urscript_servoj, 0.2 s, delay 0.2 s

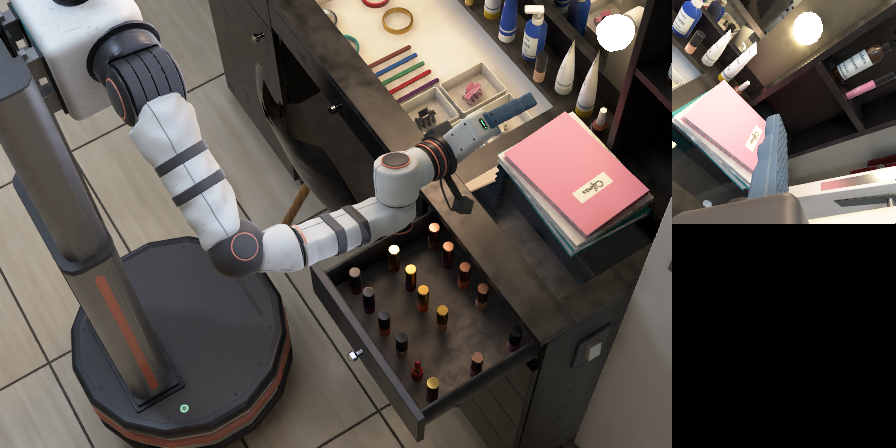R joints -9 57 86 -55 11 43, 537 -387 403, 96 11 -27, 29 -35 89, 96. Torso joints 876. Camera -149 -1170 1888, 22 45 -86, 85 -52 -5
servoj([-0.1614, 1.0030, 1.4958, -0.9578, 0.1871, 0.7519])
rq_move(0)
set_torso([0.876])

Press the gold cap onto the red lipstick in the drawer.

servoj([-0.1853, 0.7156, 1.4788, -1.0860, -0.0772, 0.9032])
